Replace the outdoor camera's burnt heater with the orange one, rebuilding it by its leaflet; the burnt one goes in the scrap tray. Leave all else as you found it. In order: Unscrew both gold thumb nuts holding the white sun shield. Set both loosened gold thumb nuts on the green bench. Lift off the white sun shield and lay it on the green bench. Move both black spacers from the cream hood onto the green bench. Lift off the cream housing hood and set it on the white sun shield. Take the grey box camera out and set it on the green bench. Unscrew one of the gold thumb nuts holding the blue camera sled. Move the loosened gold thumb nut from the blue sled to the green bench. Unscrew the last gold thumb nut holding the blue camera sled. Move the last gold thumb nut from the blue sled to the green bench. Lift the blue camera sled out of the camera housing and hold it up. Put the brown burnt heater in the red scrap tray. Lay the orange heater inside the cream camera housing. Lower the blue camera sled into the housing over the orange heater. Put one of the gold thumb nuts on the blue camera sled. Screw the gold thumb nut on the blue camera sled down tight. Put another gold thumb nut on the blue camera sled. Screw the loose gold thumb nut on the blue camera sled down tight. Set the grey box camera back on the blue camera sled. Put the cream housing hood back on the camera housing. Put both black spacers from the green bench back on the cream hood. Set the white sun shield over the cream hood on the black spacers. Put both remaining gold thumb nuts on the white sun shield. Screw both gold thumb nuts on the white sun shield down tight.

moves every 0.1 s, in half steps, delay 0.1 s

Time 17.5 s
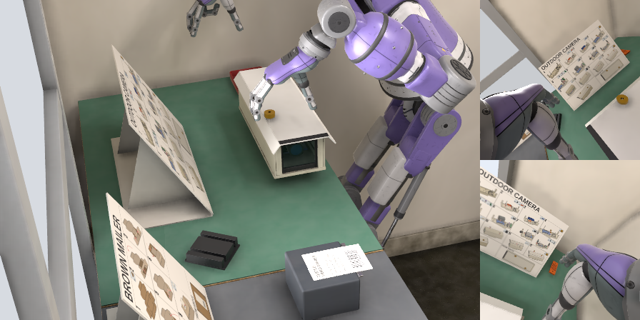C532 R471685699500600501400500490096t515488623i523606624m506606625r490540567e511598765 L509688595500600500600500509096t515512623i521394624m504394625r487393622e592682601

Li502500500r501552487
Li502500500m502500500r502562457
Lr502542447
Lr502514461
Lr501502487
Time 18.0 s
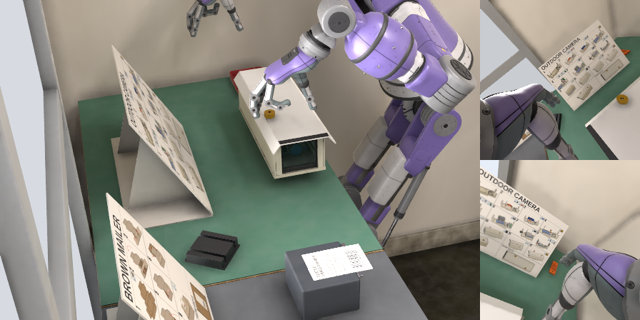C532 R471685699500600501400500490096t515488623i523606624m506606625r490540567e511598765 L509688595500600500600500509096t515512623i523394624m506394625r489460576e592682601

Lr500500495
Rt500503501i501494501m500497500 Lt500497501i501506501m500503500
Rt500508501i501489501m500492500e494504505 L500498502t500492501i500511501m500508500r500499497
R500496504t500512501i500486501m500488500 L500496502t500488501i500514501m500512500
Rt500512500i500488500m500488500e491508507 L498496504t500488500i500512500m500512500
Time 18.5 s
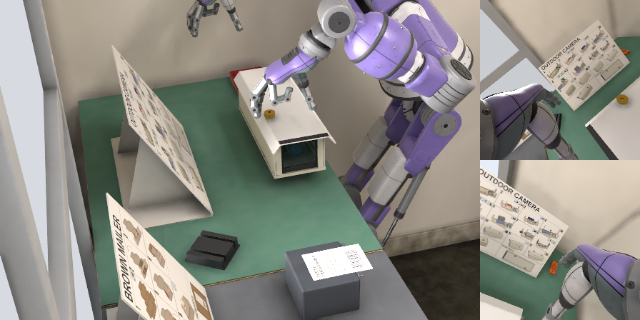C532 R471684698500600501400500490090t515493624i524597626m506601625r490540567e510598765 L509687594500600500600500509090t515507624i523403625m506399625r490460566e592682601

Rt500511500i500489500m500488500 Lt500489500i500511500m500512500
Rt500512500i500489500m500488500 Lt500488500i500511500m500512500
Rt500514500i500488500m500488500 Lt500486500i500511500m500512500
Rt500512500i500495500m500488500 Lt500488500i500505500m500512500
Rt500504500i500495500m500495500 Lt500496500i500505500m500505500
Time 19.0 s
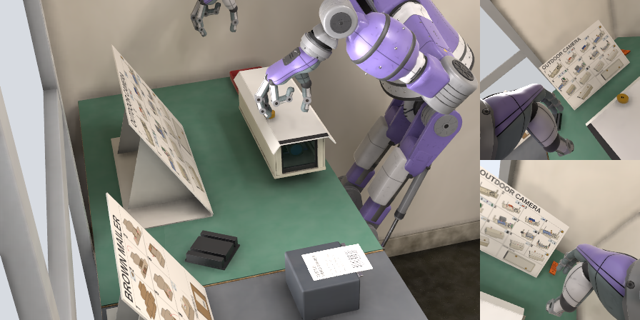C532 R472684698500600502400500490049t515515624i524577626m506580625r490540567e510599766 L509687594500600501600500509049t515485624i523422626m506421625r490460566e592682601

Rt500503500i500498500m500496500 L493496509t500497500m500504500
Rt500502500i500497500 L491494513t500497500m500502500
Rt501518497i499491499m500490498r500501498 L491494515t501482497i499509499m500510498r500500498
Rt500504500i500498500m500498500r500500499 L491494515t500496500i500502500m500502500r500500499
Rt500497500i500502500m500501500 Lt500503500i500498500m500498500r500500501
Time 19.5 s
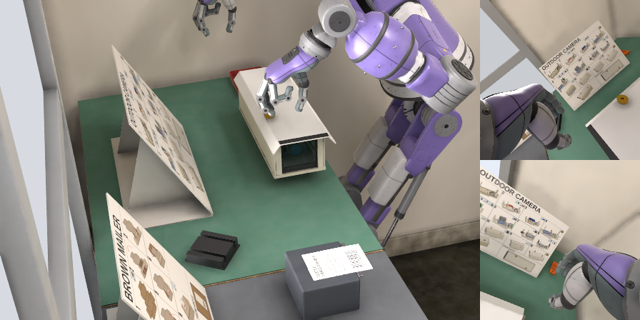C532 R472684698500600502400500490029t516527623i523570625m506571624r490540565e510599766 L509687595500600500600500509029t516473623i523430625m506429624r490460565e592681600

Rr500500501 Li501495500
Lr500500501
hold
B499501500
L495498510 B498504501
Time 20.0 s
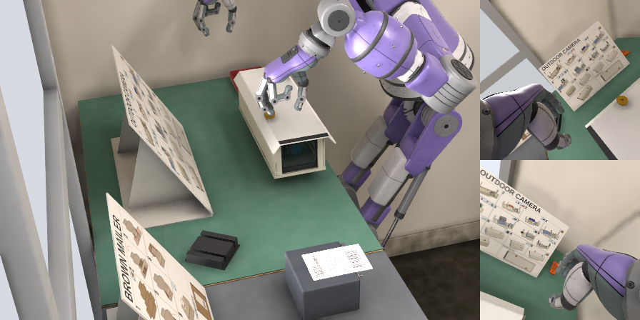C532 R472684698500600502400500490042t515518624i524575625m506575625r490540566e510599766 L508687595500600500600500509042t515481624i524425625m506425625r490460566e592681600

R493502509 B495509503
B493514504
B490518506
B487522507
B485527508
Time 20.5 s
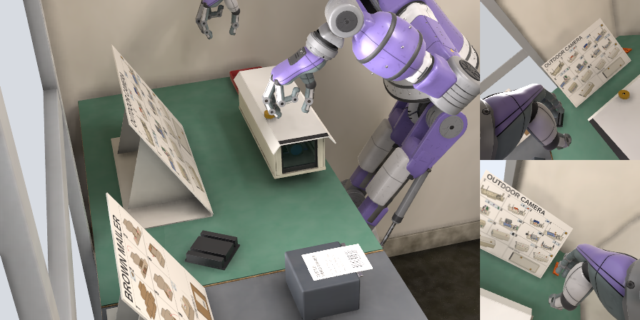C532 R476684691500600501401500489042t515518624i524575625m506575625r490540566e513599758 L514686588500600500599500511042t515481624i524425625m506424625r490460566e598681594

B483530509
B482533510
B481534511
B480537511
B479538511
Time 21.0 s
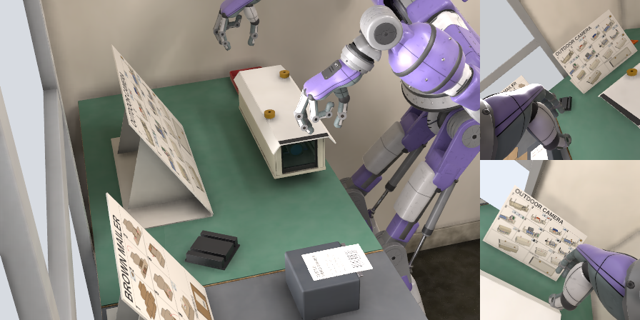C532 R488684671500600501401500485042t515518624i524575625m506575625r490540566e523599740 L530686570500600500599500514042t515481624i524425625m506424625r490460566e614681578

B478540512
B478539512
B478538512
B478538512
B479537512
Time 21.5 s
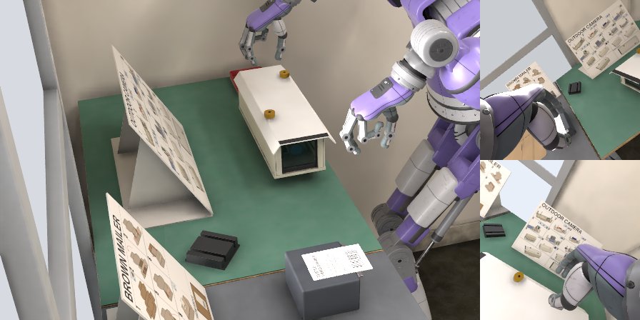C532 R504684648500600501402500481042t515518624i524575625m506575625r490540566e536599718 L551686549500600500598500518042t515481624i524425625m506424625r490460566e634681561

B480535511
B481534510
B483531509
B485528508
B486524507
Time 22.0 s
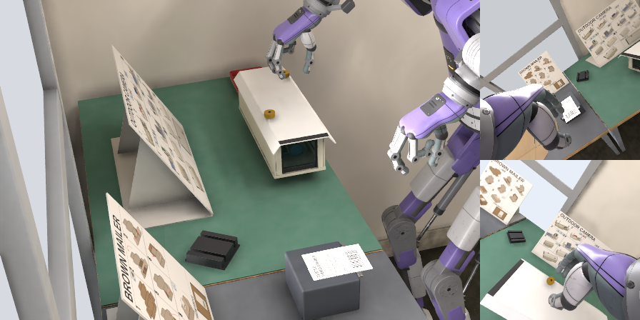C532 R518684629500600501403500478042t515518624i524575625m506575625r490540566e547599700 L568686532500600500598500522042t515481624i524425625m506424625r490460566e650681547

B488520506
B491516505
B494512504
B496507502
hold
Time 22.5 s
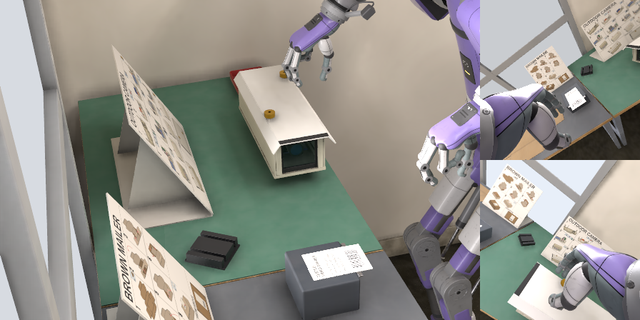C532 R524684620500600501403500476042t515518624i524575625m506575625r490540566e553599692 L576687524500600500597500523042t515481624i524425625m506424625r490460566e658682541

hold
hold
hold
hold
hold
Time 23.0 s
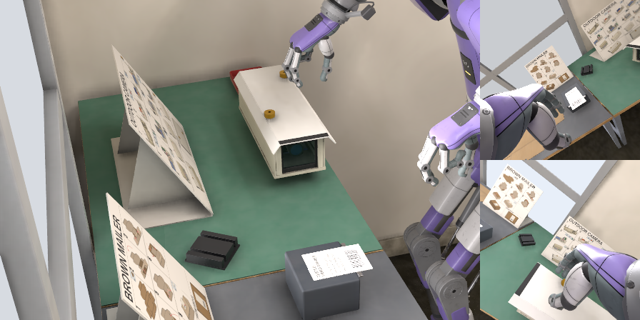C532 R524684621500600501403500476042t515518624i524575625m506575625r490540566e553599693 L576687524500600500597500523042t515481624i524425625m506424625r490460566e658681541

hold
hold
hold
R505504497497502495500
R518510492489506485500
R536516486480514473500
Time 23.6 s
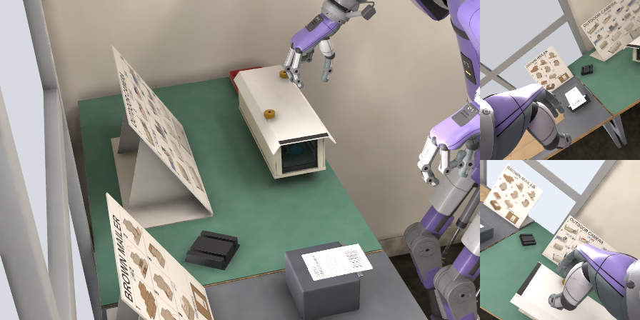C532 R526685620504600498403504478042t515518624i524575625m506575625r490540566e552600693 L576687524500600500597500523042t515481624i524425625m506424625r490460566e658681541

R554522480471522458500e479520520
R569520471462530444500e473526527
R583510464455540430500e465538537
R592494458450550414500e458548548
R591474456450560400500e455560553
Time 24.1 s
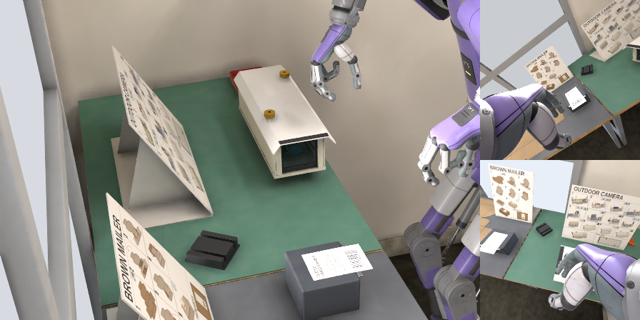C532 R549687609551572452418558499042t515518624i524575625m506575625r490540566e544608701 L576686524500600500597500523042t515481624i524425625m506424625r490460566e658682541

R577448454450570389500e457566560
R557426458452578373500e460578566
R524410467456584364500e464586572
R488402481463588353500e471592577
R451404501469586347500
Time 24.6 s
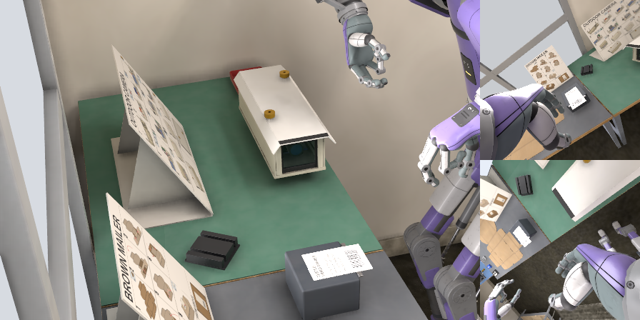C532 R555662599525486404523597492042t515518624i524575625m506575625r490540566e535626717 L576686524500600500597500523042t515481624i524425625m506424625r490460566e658681541

R417424519472584339500
R391448542476582334500
R378480562478578334500
R374512579479576337500
R381542593478572341500
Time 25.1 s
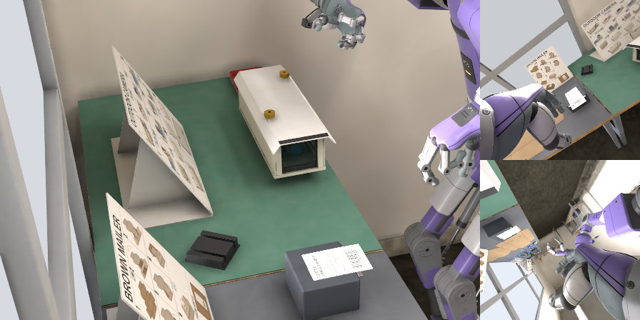C532 R527655611440497420580508440042t515518624i524575625m506575625r490540566e537649738 L576687524500600500597500523042t515481624i524425625m506424625r490460566e658681541

R400564600480566351500
R425578601481562364500
R445586602481562374500
R467588595483556389500
R484584587486552402500e543528545
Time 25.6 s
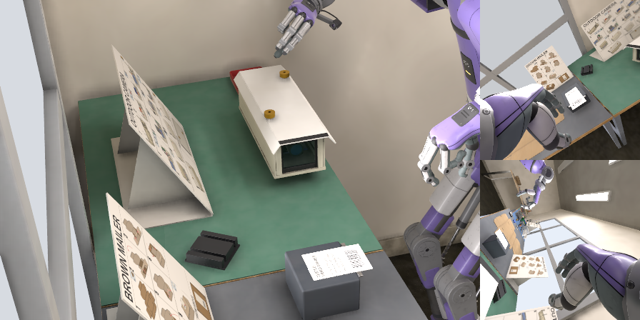C532 R508677638443567452496439421042t515518624i524575625m506575625r490540566e548662754 L576687524500600500597500523042t515481624i524425625m506424625r490460566e658681541

R497572573490544420500e537520535
R504562563491538432500e532514528
R507546549494530449500e526506521
R508534535497522462500e519504515
R506518520499512479500
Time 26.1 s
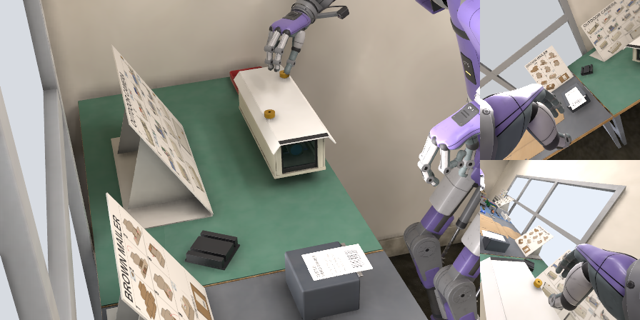C532 R510693654475588460439454436042t515518624i524575625m506575625r490540566e556665762 L576686524500600500597500523042t515481624i524425625m506424625r490460566e658681541

R502506509500506492500
hold
hold
R500500498
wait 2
L495504503502502500500
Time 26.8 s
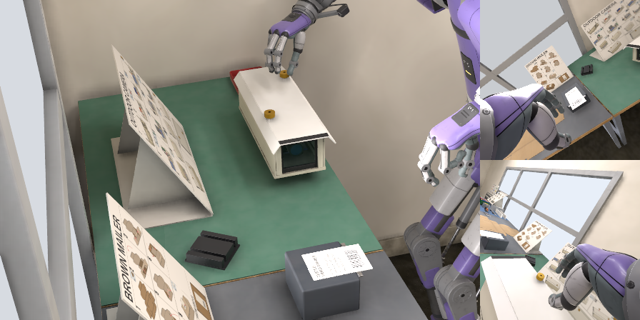C532 R511694654476589460437455437042t515518624i524575625m506575625r490540566e557665762 L576687524500600500597500523042t515481624i524425625m506424625r490460566e658681541

L490510506504502501500e492510500
L485514511506504501500e485518501
L478518515507506504500e481522502
L470522522509508504500e477524501
L465526527511510505500e471528501
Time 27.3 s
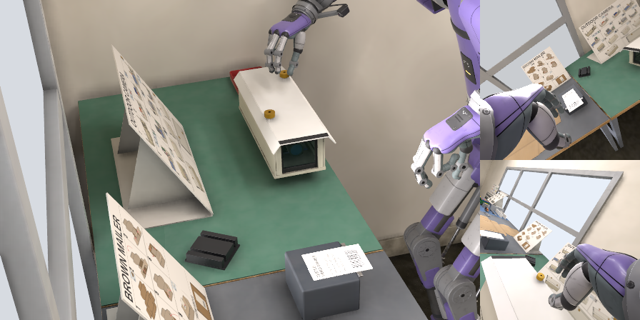C532 R511694654476589460437455437042t515518624i524575625m506575625r490540566e556665762 L572690527499600505598501520042t515481624i524425625m506424625r490460566e655685541

L457526533513512505500e465530502
L449524541515516506500e456530502
L443524550515518506500e450530503
L437522557513522505500e442530503
L431516564511524507500e436528501
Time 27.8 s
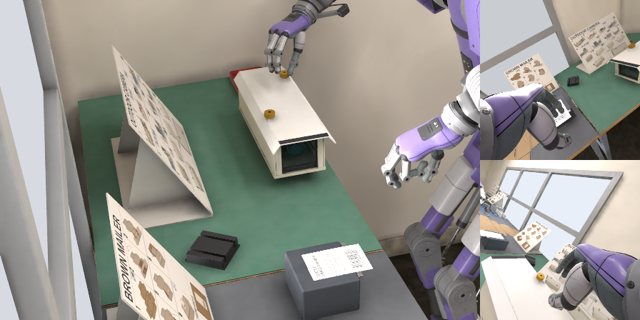C532 R511694654476589460437455437042t515518624i524575625m506575625r490540566e556665762 L560696538496598517600503507042t515481624i524425625m506424625r490460566e643693541

L427510573511526507500e430524502
L425506581509528506500e425520505
L424498587506530508500e421512506
L427492592504532507500e419504505
L433488591501530506500e419496505
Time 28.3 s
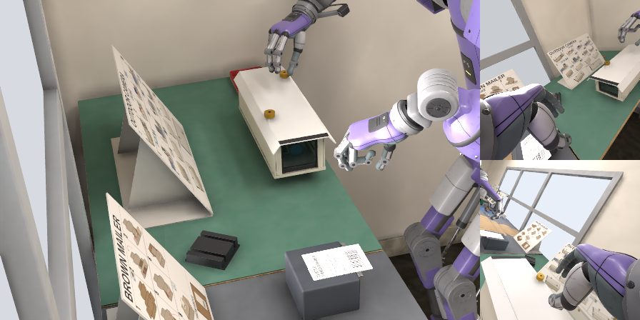C532 R511694654476589460437455437042t515518624i524575625m506575625r490540566e556665762 L540698558497597525598508482042t515481624i524425625m506424625r490460566e623696542

L439484592499532506500e421488506
L445480592495532505500e422480506
L450478589493530504500e424474507
L458480582490528506500e431470506
L465482576488526505500e439466506
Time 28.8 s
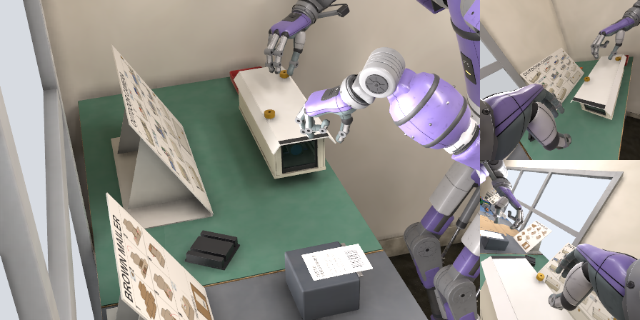C532 R511694654476589460437455437042t515518624i524575625m506575625r490540566e556665762 L525693583500598520588510453042t515481624i524425625m506424625r490460566e603691543

L472482567487524503500e443462507
L478482557487520503500e451462507
L482486549487516503500e459464507
L487490538489514504500e468468505
L489492530489512502500e474472504
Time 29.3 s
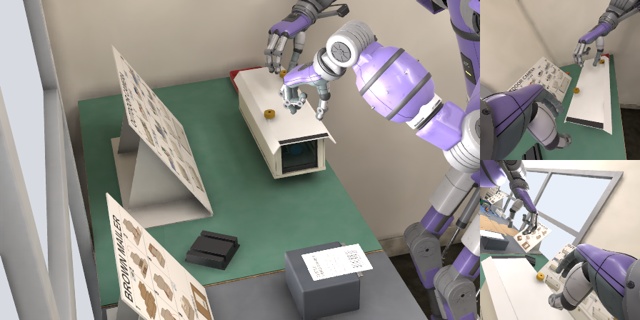C532 R511694654476589460437455437042t515518624i524575625m506575625r490540566e556665762 L519689597500600509579505439042t515481624i524425625m506424625r490460566e590681545

L493494523492508500500e478478505
L494494515494506501500e487484503
L498498508e494492501
hold
L500500500
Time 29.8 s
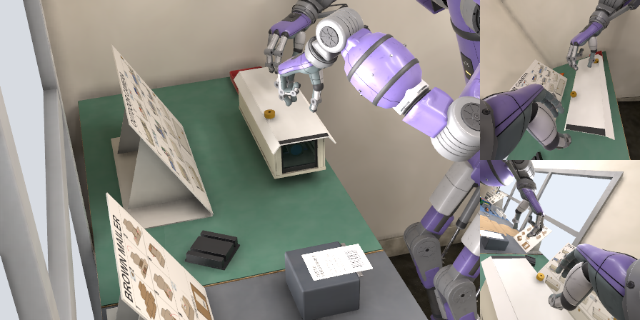C532 R511694654476589460437455437042t515518624i524575625m506575625r490540566e556665762 L518688601500600503575502434042t515481624i524425625m506424625r490460566e587677546

hold
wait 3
L500502498
L503502497
L506502493
L505502495
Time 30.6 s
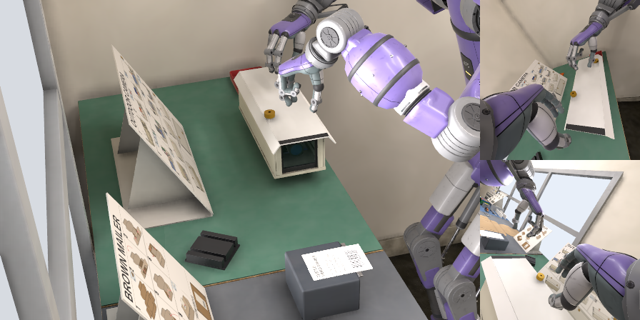C532 R511694654476589460437455437042t515518624i524575625m506575625r490540566e556665762 L518688600500600503575502434042t515481624i524425625m506424625r490460566e588677545

hold
hold
R499500504502502499500 L497500503
R501502523508512492500 L490504518
R503502546516522483500 L481510537498500501500
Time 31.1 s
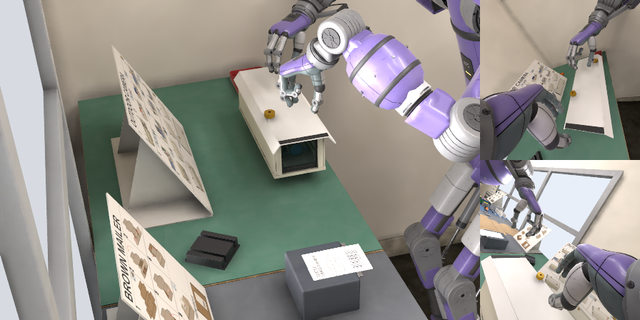C532 R511694656477590463434458438042t515518624i524575625m506575625r490540566e557665762 L518689601500600503575502434042t515481624i524425625m506424625r490460566e587678546

R504502563522532478500 L473514555
R503502573524536475500 L465516570
R505504575527538473500 L462518575498502500500
R503506575527538472500 L460518573
R502506570525536473500 L460518573498500501500
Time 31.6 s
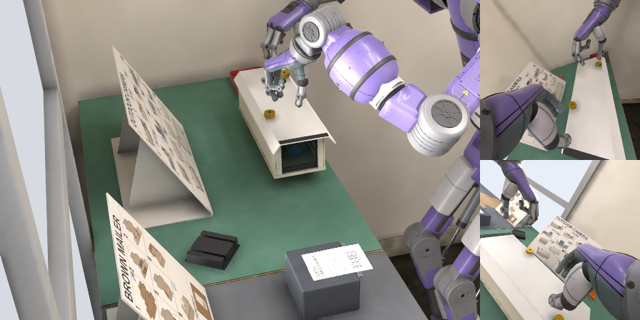C532 R512696677493599491409490459042t515518624i524575625m506575625r490540566e559660764 L508693620500600501574501433042t515481624i524425625m506424625r490460566e575680557

R500504560522530478500 L463516571498500501500
R501502537515518487500 L468514566498500501500
L473512551
R500500502 L485506529
R500500500500500500500
